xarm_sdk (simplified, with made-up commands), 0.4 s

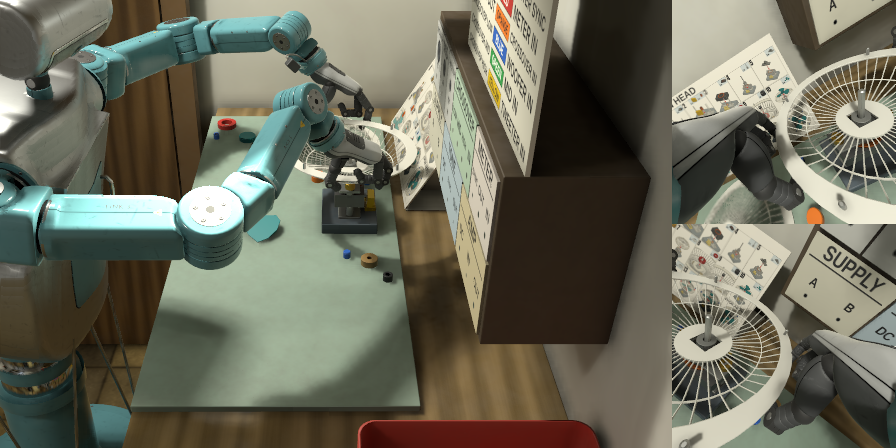R 626 86 952, -1 20 -98, 100 9 0, 40, tips 15 9 116, 15 84 117, 6 44 74. L 603 334 950, 2 -22 -98, -100 -10 0, 40, tips 15 -9 115, 15 -85 116, 6 -44 74. Base. Camera 573 -1144 1671, 1 84 -54, 100 -1 1
right.set_servo_cartesian([625.5, 86.4, 951.6, 179.7, -11.5, 95.2])
right.set_gripper_position(357)
right.move_thumb(15.1, 8.6, 115.9)
right.move_index(15.2, 84.4, 116.7)
right.move_middle(6.0, 43.6, 74.4)
left.set_servo_cartesian([602.7, 333.9, 949.6, -179.9, -12.6, -84.4])
left.set_gripper_position(352)
left.move_thumb(15.1, -9.4, 115.5)
left.move_index(15.2, -84.5, 116.3)
left.move_middle(6.4, -43.8, 73.7)
base.move(0.0, 0.0, 0.0)

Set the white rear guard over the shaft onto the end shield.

right.set_servo_cartesian([625.5, 86.3, 949.5, 179.7, -11.5, 95.5])
right.set_gripper_position(348)
right.move_thumb(16.7, 9.9, 115.3)
right.move_index(15.2, 84.4, 115.6)
right.move_middle(6.0, 43.6, 74.3)
left.set_servo_cartesian([601.8, 332.0, 948.2, -179.9, -12.6, -84.3])
left.set_gripper_position(346)
left.move_thumb(15.9, -9.9, 115.5)
left.move_index(15.5, -83.2, 116.5)
left.move_middle(6.4, -43.8, 73.8)
base.move(0.0, -0.1, 0.0)
